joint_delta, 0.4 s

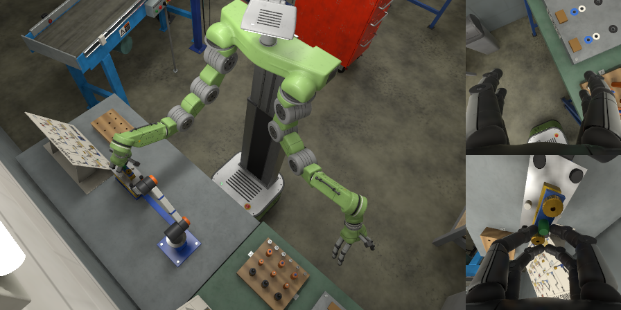R joints 2 37 14 65 108 137 99, 655 -296 199, 11 -32 -94, 94 34 -1, 16, tips 19 -15 147, 18 17 147, -18 9 144, -18 -6 145. L joints 70 -6 72 56 37 -113 122, 269 719 261, 17 47 -87, 91 -42 -5, 126, tips 18 74 147, 18 -74 147, -18 -74 147, -18 74 147. Torso joints 760. Base. Camera 845 541 1505, -39 -32 -86, -68 73 4

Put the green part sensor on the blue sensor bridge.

R500502514496482523479510t500494500i500504500m500510502r500487502 Li500500500m500500500 B500500500
